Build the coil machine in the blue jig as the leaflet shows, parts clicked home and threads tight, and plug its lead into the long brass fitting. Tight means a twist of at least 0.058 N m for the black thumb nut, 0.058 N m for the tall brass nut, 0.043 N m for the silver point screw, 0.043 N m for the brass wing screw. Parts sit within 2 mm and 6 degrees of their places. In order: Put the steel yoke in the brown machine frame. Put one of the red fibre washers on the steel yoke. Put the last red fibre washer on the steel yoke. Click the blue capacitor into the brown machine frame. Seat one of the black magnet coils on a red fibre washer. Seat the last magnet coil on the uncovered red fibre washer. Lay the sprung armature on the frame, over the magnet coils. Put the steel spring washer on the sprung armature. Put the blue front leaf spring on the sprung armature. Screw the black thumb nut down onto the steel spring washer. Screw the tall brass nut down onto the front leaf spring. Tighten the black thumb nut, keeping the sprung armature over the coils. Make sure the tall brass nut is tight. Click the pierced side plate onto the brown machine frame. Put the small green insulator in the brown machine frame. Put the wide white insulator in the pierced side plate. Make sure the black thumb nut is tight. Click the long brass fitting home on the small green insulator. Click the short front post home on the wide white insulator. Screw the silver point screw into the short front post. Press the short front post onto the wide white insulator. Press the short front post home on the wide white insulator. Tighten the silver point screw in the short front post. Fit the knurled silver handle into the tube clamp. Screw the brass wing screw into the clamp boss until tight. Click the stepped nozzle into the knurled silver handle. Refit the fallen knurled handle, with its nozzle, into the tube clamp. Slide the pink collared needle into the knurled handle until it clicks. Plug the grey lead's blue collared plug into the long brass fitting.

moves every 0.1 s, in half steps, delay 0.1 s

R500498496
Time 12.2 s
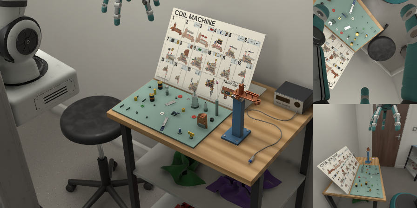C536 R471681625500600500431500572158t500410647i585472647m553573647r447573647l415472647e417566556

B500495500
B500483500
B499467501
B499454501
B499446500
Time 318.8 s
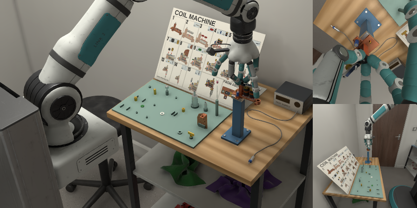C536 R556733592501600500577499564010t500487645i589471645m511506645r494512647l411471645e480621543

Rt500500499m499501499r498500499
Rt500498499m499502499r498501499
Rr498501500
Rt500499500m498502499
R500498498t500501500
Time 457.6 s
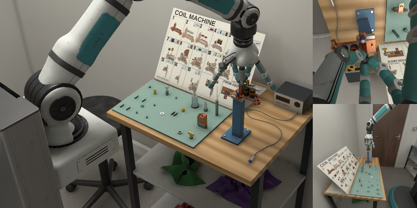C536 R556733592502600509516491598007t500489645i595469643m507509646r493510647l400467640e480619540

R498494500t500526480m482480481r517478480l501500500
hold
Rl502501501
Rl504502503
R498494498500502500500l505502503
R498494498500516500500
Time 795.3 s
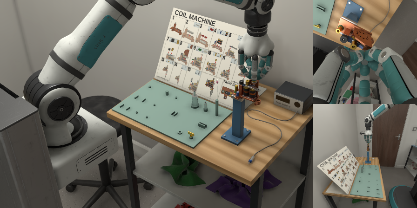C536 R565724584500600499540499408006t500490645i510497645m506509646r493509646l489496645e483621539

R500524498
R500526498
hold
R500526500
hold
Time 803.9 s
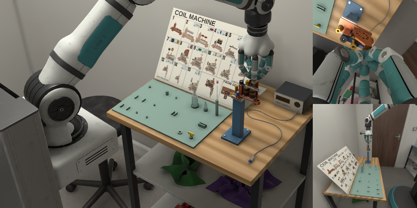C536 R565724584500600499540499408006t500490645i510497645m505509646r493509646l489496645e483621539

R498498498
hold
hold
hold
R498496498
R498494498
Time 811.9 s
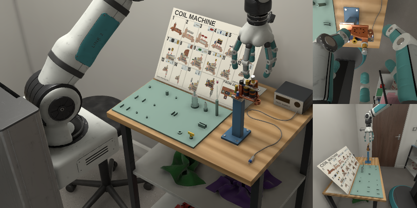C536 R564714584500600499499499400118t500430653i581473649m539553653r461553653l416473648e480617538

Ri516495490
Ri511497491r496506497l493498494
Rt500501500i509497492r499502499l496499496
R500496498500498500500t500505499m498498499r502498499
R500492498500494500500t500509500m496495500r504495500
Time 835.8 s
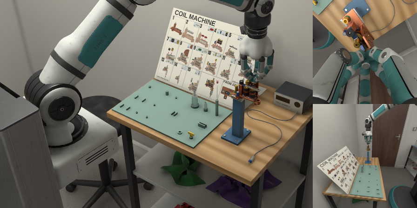C536 R565725585500600499576499435005t500490646i511497646m506510646r495509646l492496646e483621539

hold
R498500496
R496500496
hold
Rm487474479r514476480l524512480
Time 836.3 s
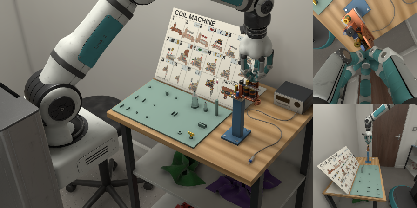C536 R564725584500600499576499435005t500490646i511497647m506510646r495509646l491497646e483621539

hold
hold
R498500498t501524483i468510472m484472475r516473476l528512476
R500502498t501525482i467511471m483471474r516472475l528512475
R500504498t501525482r515471474l529511475
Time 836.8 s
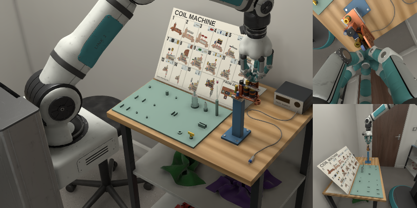C536 R564725584500600499576499435005t500490646i509494646m508508646r497510646l491500646e483621539

R500504498t501524483i471517473m477476474r512470475l529501478
Rt501523483i472520472m471484476r504468477l522491486
R500504498i472516475m470489479r502467477l523489484
Ri474518475m468489477r500467477l522487485
Ri475517477m467489477r499467478l526496478
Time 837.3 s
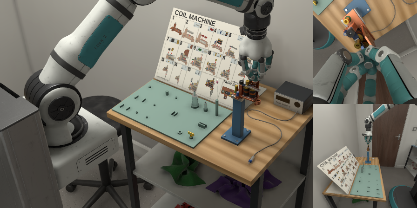C536 R564726584500600499576499435009t500492646i507491645m516498643r507511642l498508640e483621539

Rm466490478r498467478l524495480
Ri475517478m466491479l525495480
Ri472516475m469492482r500468479l523496482
R500506498i476517479m465491478r496466479l526495478
R500510498i472516475m466493480r497466479l525493480
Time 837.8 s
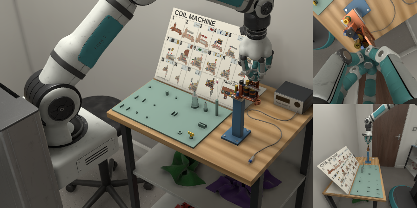C536 R564726584500600500576500435009t500492646i507491645m516498643r507511642l498508640e483621540

R498512498i477517480m463493478r495465478l527494477
R498514498i478517481m463494479r494465479l525494480
R500516498i481517483m464495481r495465479l523496482
Ri479517481m462495479r493464479l525493480
R502514500i472516474m473484476r507471477l524496481
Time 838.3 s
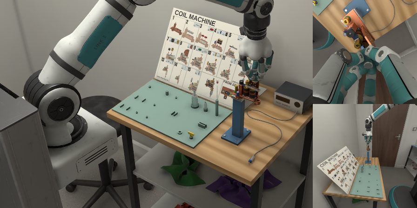C536 R564726584500600500576500435008t500492646i507491645m515499644r507512643l497509640e483621540

hold
Rm472484476
R502510500i472516475l523495482
R502506500m473486478r502472480
R504500500r501472481l521493484
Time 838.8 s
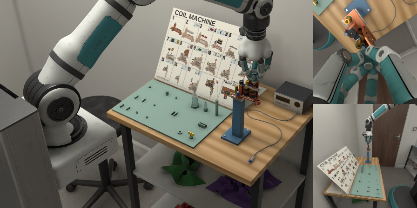C536 R564726584500600500576500435009t500492645i507491645m514497643r511510640l500510639e483621539

R504498500l522494483
R502496500
Rm472485477
Rl521494484
hold
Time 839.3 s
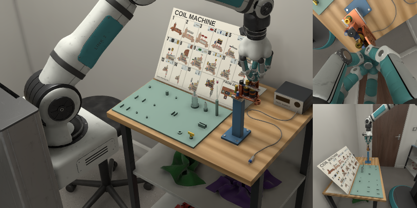C536 R564726585500600499576500435010t500492646i507490645m515497643r511511640l500510638e483621540

Rt500521485i474516478m473487480r500474483l519494486
Rt500510493i486508491m484494491r497485494l507495496
R500498498t500498500i502503501m498504501r493500503l493495504
Ri502503501m499505502r493502504l492495505
Rt500498500i503502500r494502502l493495504
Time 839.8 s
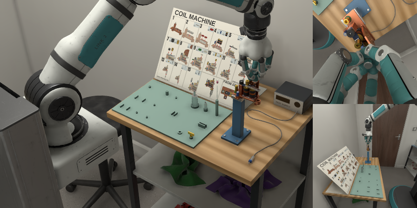C536 R564726584500600499576500435011t500490646i508488645m516498644r510511642l498509640e483621539

Rt500499500i501503499m498503500r496501501l496496502
Rt500498500i500503499m498503500r496500500l498496501
Rt500495500i503503499m500506500r493503501l495494501
Rt500492500i506502499m502511501r489506501l489492502
Ri505502500m498514501r487503502l488491503
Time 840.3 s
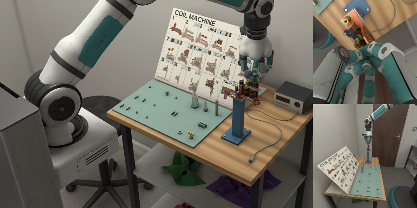C536 R564726584500600499576499435014t500486646i515490646m515506645r500515644l489502644e483621539

Ri504503500m497509501l493493502
Rm497504501r495499502l498496502
Rr498499501
Rl501500500
Ri500501501m499500500
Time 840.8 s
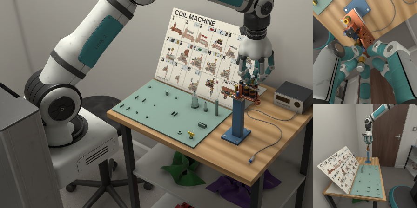C536 R564726584500600499576499435024t500480646i519493646m513516647r488516647l480494647e483621539

hold
hold
hold
R498498496t500497501i502499500m501502500r498502500l498499500
R496496494t500496500i504499499m502503500r498503500l496498500
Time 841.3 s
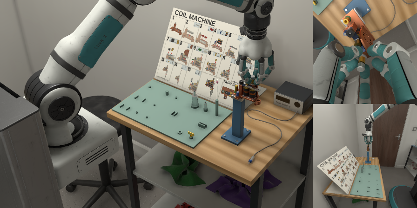C536 R564726584500600499576499435025t500480646i519494647m512517647r488516647l481494646e483621539

R494496492t500496500i503499500r498503500
R494496492i502499500l498499500
hold
hold
hold
R498480498
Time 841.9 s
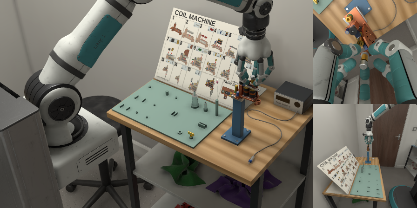C536 R563726583500600499576499435032t500476646i522493647m514519647r486519647l477493646e482620539

R498462498
R500450498
R498452496
R500468498
hold
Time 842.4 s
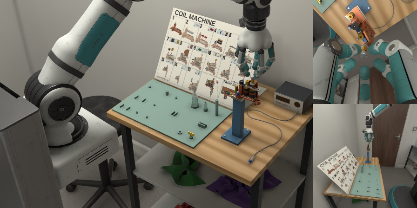C536 R563716583500600499576499435032t500476646i522492647m514520647r486519647l477493646e479617537

hold
hold
Ri501500500l499500500
Rt500491504i514496504m506508503r494508503l487496504
Rt500470506i543486505m518525506r482525506l460487506
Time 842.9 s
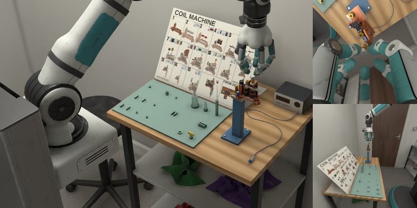C536 R563716583500600499576499435032t500476646i523492647m514520647r486519647l477492646e480617537

Rt500448503i564479498m529539503r471540503l427476493
Rt500448497i574476480m530541498r468544497l428476482
Rt500465495m524532494r476533494l452484481
Rt500480495
Rt500491497i512496491m506509497r495507497l489497492
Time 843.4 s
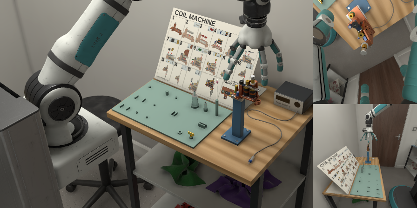C536 R563716583500600499576499435153t500415648i605466636m549567649r450569648l397466637e480617537

Rl492498494
Rt500506500m499499500r501499500
R500496498502500498500t500512500m497496500r503496500
R500496496504500498500t500514500m495493500r505494500
R500504496508500495500t500510500m494492500r506492500
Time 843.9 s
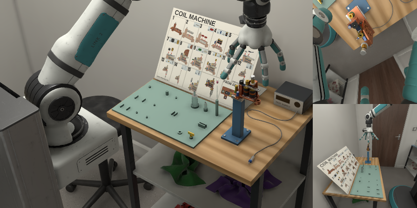C536 R564716583501600500576499435153t500418647i611464631m550569647r450569647l388464630e479617537

R502516496510500493500t500507500m494491500r506492500
R502520496509500491500t500505500m494492499r506491499
R502520496509500491500t500504500m494492500r506491500
R500516498508500494500t500504500m494492500r506491500
R500512498506500496500t500506500m494491500r506492500
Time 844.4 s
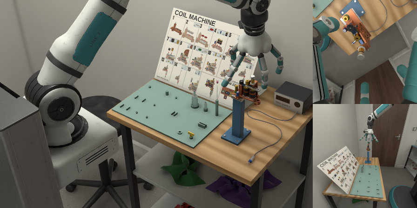C536 R564721583508599508576500435122t500429647i611464631m540555647r460555647l388464630e478614535

R498508500t500507500m494491500r507491500
R498506500t500508500m494491500r507491500
R498504500t500508500m493491500r507490500
Rt500507500m493491500r507490500
R500498498t500507500m493490499r507490499
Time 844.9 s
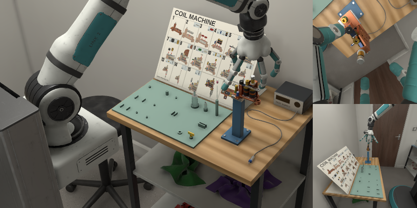C536 R564722583508599510576500435093t500441647i611464631m531542647r470542647l388464630e478615535

Rt500508500m493490495r507491495
Rt500509500m493490491r507491491
Rt500510500m494491489r507491488
Rt500511496m494492490r506491490
Rt500511492m494492494r506492494
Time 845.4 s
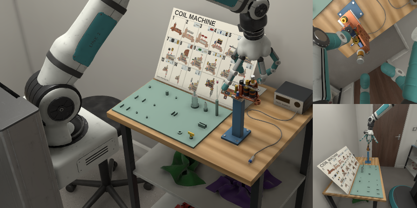C536 R565722583508599510576500435062t500453647i611464631m521528637r480528636l388464630e478615535

Rt500511489m494492497r506491498
Rt500511489m494492499r506491499
Rt500511493m497496500r503496500
Rt500509497m497496500r503496500
Rt500507499m497496500r502497500
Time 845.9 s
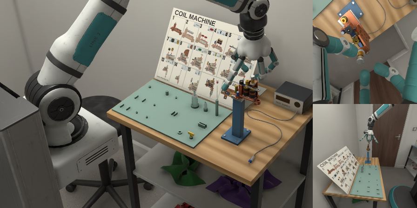C536 R565722583508599510576500435032t500472633i611464631m513518633r487517633l388464630e478615535

Rt500505500
Rt500505500
Rt500505500
Rt500501500
Rt500502499i501500499m498498499r502498499l501500500
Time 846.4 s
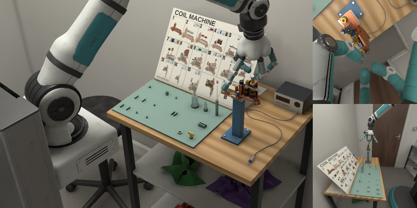C536 R565722583508599510576500435022t500480633i611464631m511515633r489515633l388464630e478615535

Rt500502500i502499498m499500500r501500500l499500499
R498508498t500502499i501500499m499499499r501499499l499500499
R500526500t500501500i503499497m501501500r499501500l496499496
R502536502
R502530502r499501501
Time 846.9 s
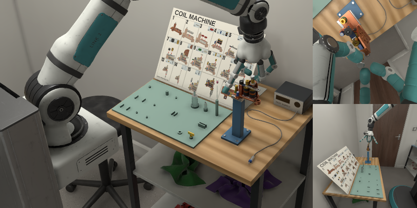C536 R565727584508599510576500435020t500481632i611464631m510514632r490514632l390464631e480617536

R500518500
hold
R498500498
hold
hold
R500504500
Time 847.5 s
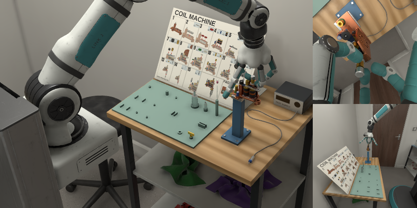C536 R565730584508599510576500435021t500481632i612464630m511515632r489515633l390464631e481618536

R500508500
R500508500
R500504498
hold
hold
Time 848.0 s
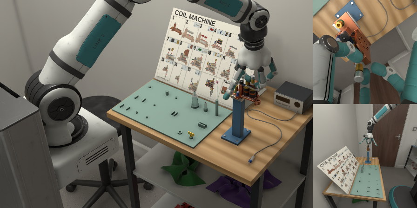C536 R565732584508599510576500435021t500481632i612464630m511515632r489515633l390464631e482619537

hold
Rt500503501i501500499m498498501r502497500l498499498
Rt500504501m497496501r503496500
Rt500505500m497496500r503496500
Rm497495500r503496500
Rt500499500m497495500r500499500
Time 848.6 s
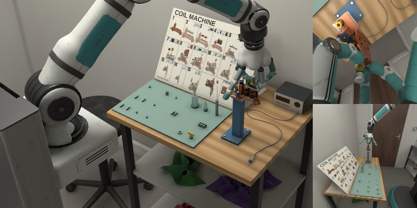C536 R565731584509599510576500435013t500485633i611464631m508512633r492512633l389464631e482619537

Rt500502499m499498498r501498498
Rt500504497i499500500m498497496r502497496l501500500
Rt500507496i496501503m498496495r503496496l504501504
Ri494502505r502496497l506502505
Rt500505497i495502504l506502505
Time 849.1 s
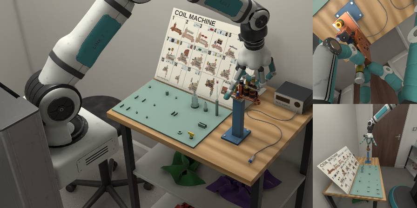C536 R565731584508599510576500435012t500486632i604466637m507512633r493512632l394465635e482619537

Ri497501502l505502504
Rm498494495l505502504
Ri500499500
R498498500
R500496502496500502500
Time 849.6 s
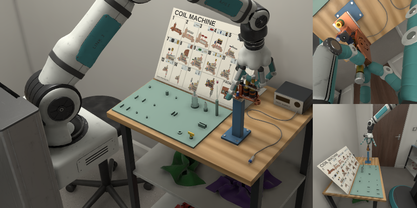C536 R565731584508599510576500435012t500486632i598468641m508512633r493512632l400468640e482619537

R502496504492500505500
R502496504490498505500
R502496502492498503500
R500494502492500503500
R500494502492500503500
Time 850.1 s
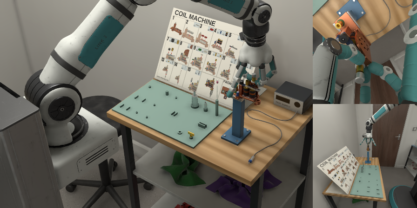C536 R566731585505600502576498435012t500486632i600467640m508512633r493512632l400468640e483622540

R502496504492500505500
R502498502494500502500
hold
Ri500501500m498493495r500495498
R498498498500500500500
